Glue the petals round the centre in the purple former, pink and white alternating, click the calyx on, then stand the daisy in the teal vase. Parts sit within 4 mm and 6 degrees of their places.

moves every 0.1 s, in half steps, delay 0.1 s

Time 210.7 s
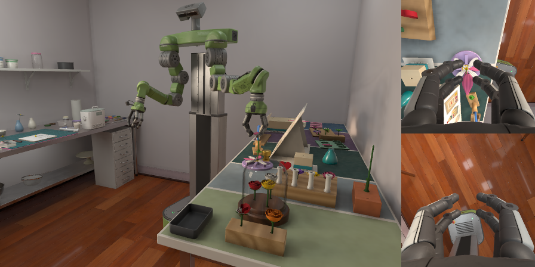C513 R394580668478593470434508574031t518476646i518523647m482523647r482477647e452546745 L562568545499600500409499540017t518517646i518484645m482482647r482517646e541514618

L500602504
L501582506
L500558504
L502536503
L502516503
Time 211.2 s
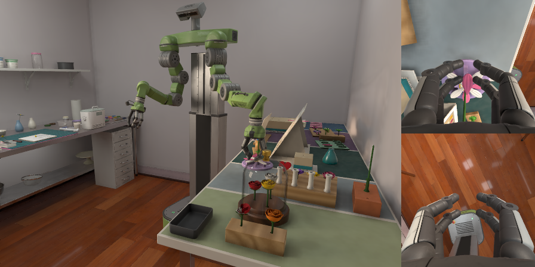C513 R394580668478593470434508574031t518476646i518523647m482523647r482477647e452546745 L562593545499600500409499540017t518517646i518484645m482482647r482517646e541523619

hold
L499500503
Le498514504
hold
hold
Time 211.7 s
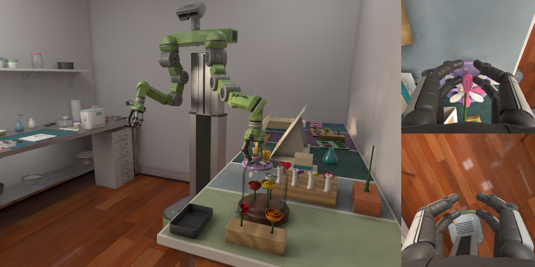C513 R394580668478593470434508574031t518476646i518523647m482523647r482477647e452546745 L562595545500600500409500540017t518517646i518484645m482482647r482517646e541524619

hold
L501502502500498500500
L504508500500496500500
L505514497500494500500
L507516496499494498500
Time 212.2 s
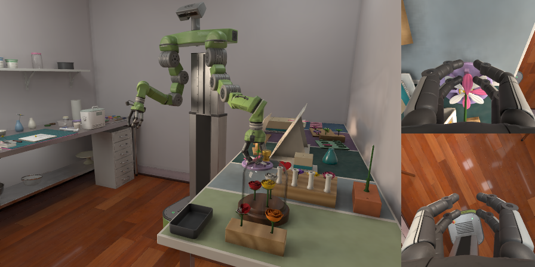C513 R394580668478593470434508574031t518476646i518523647m482523647r482477647e452546745 L563597544500600500408500539017t518517646i518484645m482482647r482517646e541524619

L504514500499494498500
L503508501
hold
hold
Lt500501500i500499501m500501500r500499500
Lt500503500i500496501m500498500r500502500
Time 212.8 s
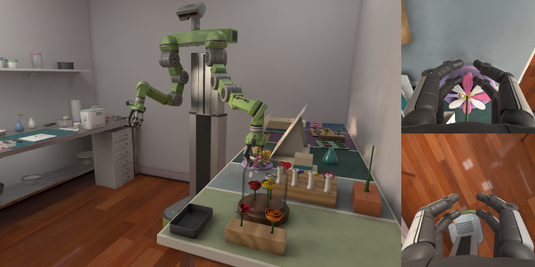C513 R394580668478593470434508574031t518476646i518523647m482523647r482477647e452546745 L564600544500600499406501535017t518517646i518484645m482482647r482517646e542524617

Lt500505500i500495501m500497500r500504500
Lm500497500
hold
hold
Li500499500
hold
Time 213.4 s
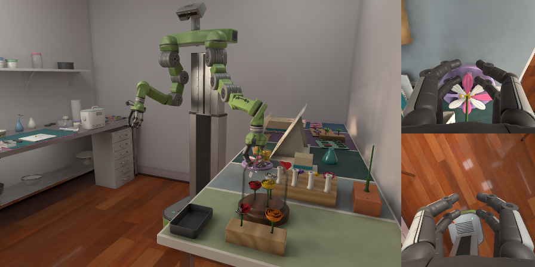C513 R394580668478593470434508574031t518476646i518523647m482523647r482477647e452546745 L564600544500600499407501536027t518522646i518479647m482478647r482521646e542524617

hold
L499494503
L499488503
L499484503
L498480501t500499500i500501500m500501500r500499500
L499468503i500503499m500503499r500498500
L500452504498498501500i500501500m500501500r500499500
